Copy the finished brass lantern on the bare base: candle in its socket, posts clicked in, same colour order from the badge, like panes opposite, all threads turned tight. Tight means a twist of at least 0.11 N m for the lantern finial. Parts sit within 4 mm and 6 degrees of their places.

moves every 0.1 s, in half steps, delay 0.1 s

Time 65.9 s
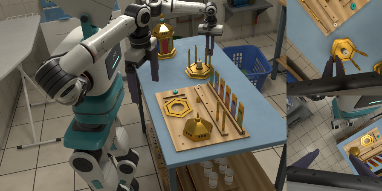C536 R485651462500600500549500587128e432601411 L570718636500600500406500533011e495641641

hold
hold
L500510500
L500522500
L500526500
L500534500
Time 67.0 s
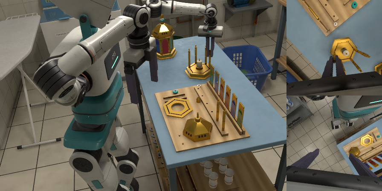C536 R484651462500600500549500587128e432601411 L570720636500600500405500532011e496643640

L500514500
L500504500
L500496498
hold
L500494498
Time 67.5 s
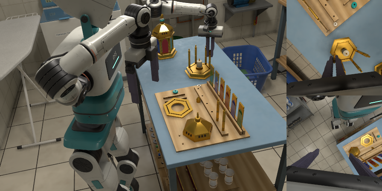C536 R485651462500600500549500587128e432601411 L570720636500600500405500533011e496643640

hold
hold
L500494498500500500519
hold
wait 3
L498504502
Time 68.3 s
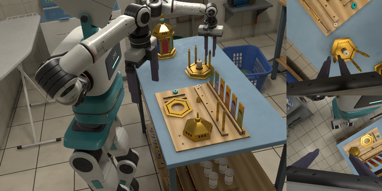C536 R485651462500600500549500587128e432601411 L570719635500600500406500533030e496642640

hold
hold
hold
hold
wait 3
L500488500
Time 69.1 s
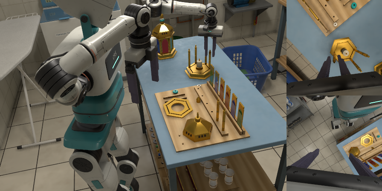C536 R485651462500600500549500587128e432601411 L570719636500600500405500533030e496642640

L500472500
L498448496
L498432484
L497446448500504500500
L494470414500506500500e506480490
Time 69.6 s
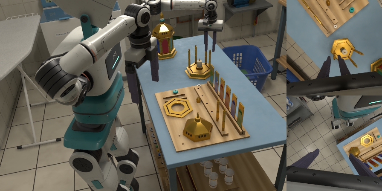C536 R485651462500600500549500587128e432601411 L570709634500600500405500533030e495639641

L494486398500506502500e510480482
L492492394500506502500e517484476
L492494394500508500500e519488474
L492494394498508500500e521488469
L494492394498506500500
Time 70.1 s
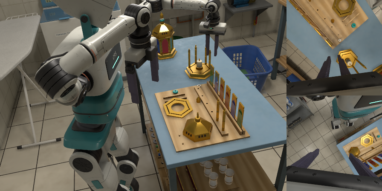C536 R485651462500600500549500587128e432601411 L568704607500600501408500539030e498634635

L494492396498506500500
L492494396498506500500
L492494396500506500500
L492492394500508500500
L492494394498508500500
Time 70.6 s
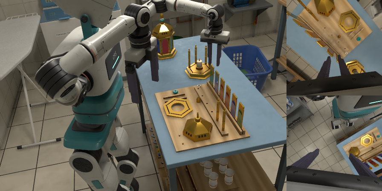C536 R485651462500600500549500587128e432601411 L565702578500600501410500544030e506631623

L494494396498506500500e524488433
L494492398500506500500
L494492396500506500500
L492494396498506500500
L492494396498508500500
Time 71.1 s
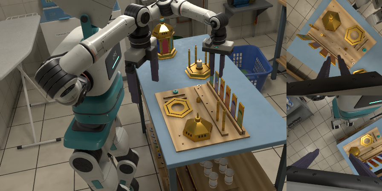C536 R485651462500600500549500587128e432601411 L563700549500600501413499550030e512629603

L494500398500508500500
L494516408500506500500
L494532428498504498500
L499534460498504498500
L500528488
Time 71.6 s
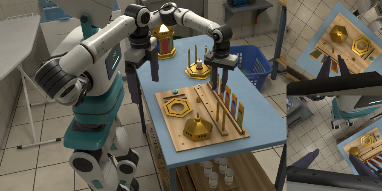C536 R485651462500600500549500587128e432601411 L561702523500600501417499555030e515632582

L500516500
hold
hold
L500500500
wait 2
L500510500
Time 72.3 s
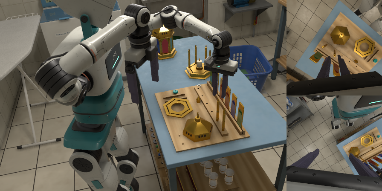C536 R485651462500600500549500587128e432601411 L561706521500600500417500556030e515634581

L498520500
L498532500
L498542500
L498548500e504514496
L500546500e502514496
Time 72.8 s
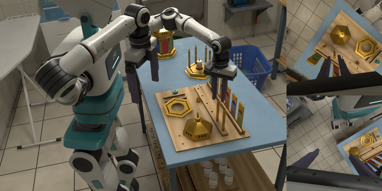C536 R485651462500600500549500587128e432601411 L560713521500600500417500556030e516637581

L500532498
L500520500
hold
L500502500
L500500500500500500471
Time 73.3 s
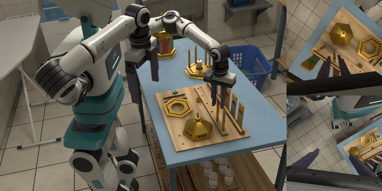C536 R485651462500600500549500587128e432601411 L560721521500600500417500556030e516640580

hold
L500500500
hold
hold
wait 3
L500486500
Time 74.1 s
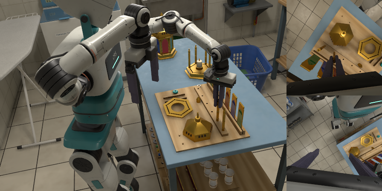C536 R485651462500600500549500587128e432601411 L560721521500600500417500556011e516640580

L500474504
L497462524
L493460548
L490468574
L484482596
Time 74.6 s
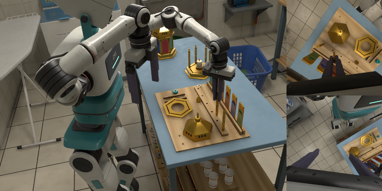C536 R485651462500600500549500587128e432601411 L560715525500600500417500556011e516635587

L482490604
L484492604
L484492604
L484492604e466492583
L484494604e462494579
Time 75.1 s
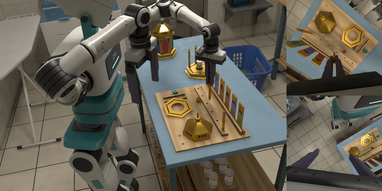C536 R485651462500600500549500587128e432601411 L556710555500600499417501556011e510632614

L484494602e460502575
L484494602e456504571
L482494604
L484492604
L484494604
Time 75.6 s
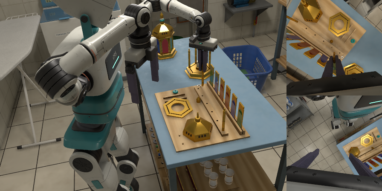C536 R485651462500600500549500587128e432601411 L551708584500600499417500556011e497633636

L484494602
L484496602
L484502604
L484506602
L486514592e455512529
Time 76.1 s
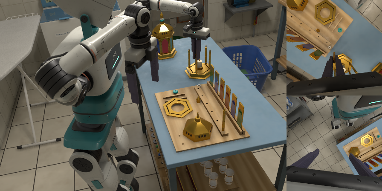C536 R485651462500600500549500587128e432601411 L547708613500600500417500556011e482638651

L490524578e466512521
L493528546
L496528518
hold
L500504500
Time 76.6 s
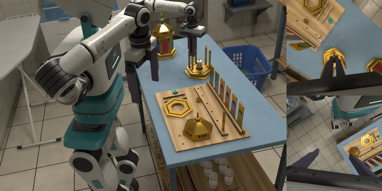C536 R485651462500600500549500587128e432601411 L545714630500600500417500556011e474642656

hold
hold
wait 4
L502506500
L502514500
L502518500
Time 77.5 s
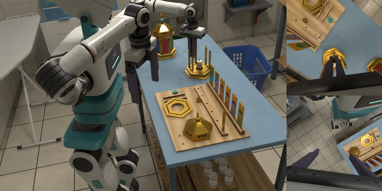C536 R485651462500600500549500587128e432601411 L545715630500600500417500556011e475642656

L502516500
L500510500
hold
hold
hold
hold
